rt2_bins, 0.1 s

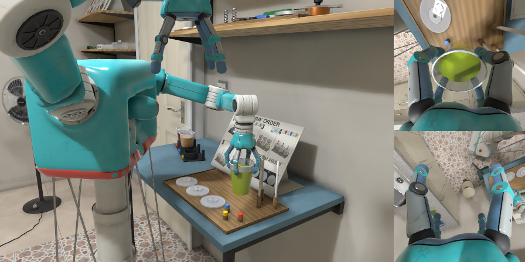R 302 -349 527, 0 0 -100, 54 84 0, 126, tips 0 -73 123, 72 0 123, 0 72 123, -72 0 123. L 431 84 172, -1 0 -100, 42 91 0, 72, tips 0 44 123, 43 0 123, 0 -41 123, -42 0 123. Base. Camera 374 -874 549, -10 96 -25, 99 10 0

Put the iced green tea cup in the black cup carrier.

0 128 128 128 128 128 128 0 128 128 128 128 128 128 128 128 128 128 128 128 121 142 131 128 128 128 140 128 128 128 128 128 128 128 128 128 128 128 128 128 128 128
